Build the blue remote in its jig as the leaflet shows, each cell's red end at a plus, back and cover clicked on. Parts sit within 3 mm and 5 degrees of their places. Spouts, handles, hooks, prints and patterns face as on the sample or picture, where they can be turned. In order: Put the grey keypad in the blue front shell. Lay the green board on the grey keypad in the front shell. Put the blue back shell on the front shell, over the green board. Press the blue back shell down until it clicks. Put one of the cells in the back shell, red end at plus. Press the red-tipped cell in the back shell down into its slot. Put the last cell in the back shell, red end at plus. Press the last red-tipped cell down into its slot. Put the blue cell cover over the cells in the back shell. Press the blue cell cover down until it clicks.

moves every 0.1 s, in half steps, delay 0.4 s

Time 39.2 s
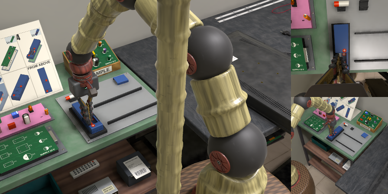C538 R442735513500600499584500554000e490590461

R479476542502450501500
R466492567501426498500
R455498586501410498500
R450498592500402500500
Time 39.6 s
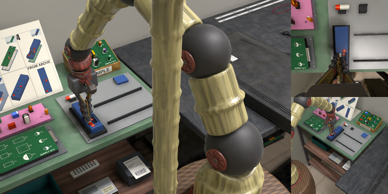C538 R440730515500600499579500561000e492587459

R450498592502400501500
R453494592502400501500
R455494586502402501500
R462496573503416502500
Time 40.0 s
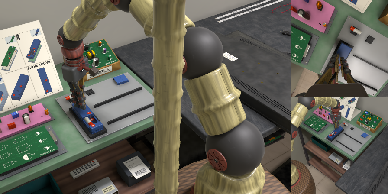C538 R432730529501600499538501593009e488594466

R472500556503436502500
R485506531502464501500
R496510509502486501500
R503506500
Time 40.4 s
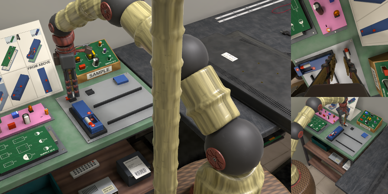C538 R421730551501600499461502592030e481613478

hold
hold
hold
hold
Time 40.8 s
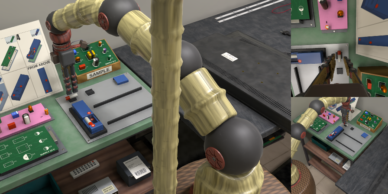C538 R418732555501600499446501584030e480619481

hold
R502496497
hold
hold
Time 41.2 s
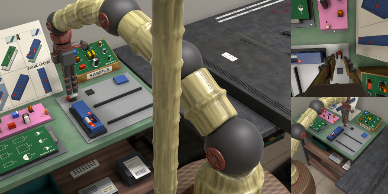C538 R418732555501600499446501584030e480619481

hold
R502498497
R502504497
R502514497
R502524497
R502528497
R504526498
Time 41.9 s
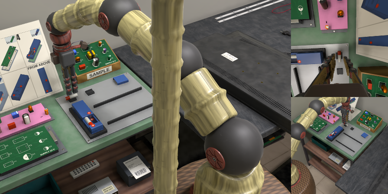C538 R418733555500600500446501584030e480619481

R503516500
R504506498500500500481
R504500498
hold
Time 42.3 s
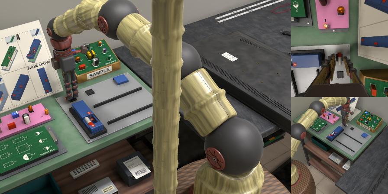C538 R418739555501600499446501584030e479623482

R502498497
hold
hold
R503496500
